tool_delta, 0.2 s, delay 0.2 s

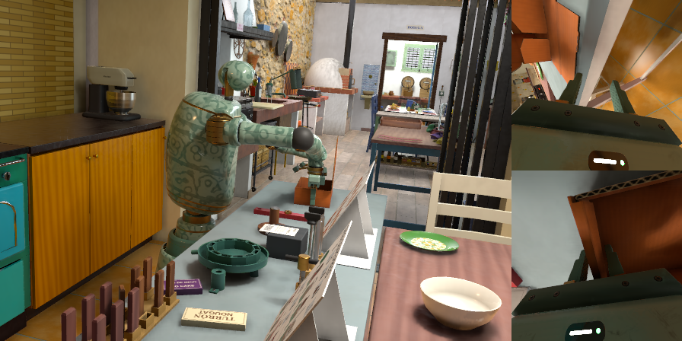R 285 570 2097, 1 100 -4, 16 4 99, 30. L 374 604 2524, 6 63 -77, 11 77 63, 52. Base. Camera 1372, 1 21 98, 100 -7 0

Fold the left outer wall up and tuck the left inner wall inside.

R500501501500500500479 L524509501499498497500 B500500500
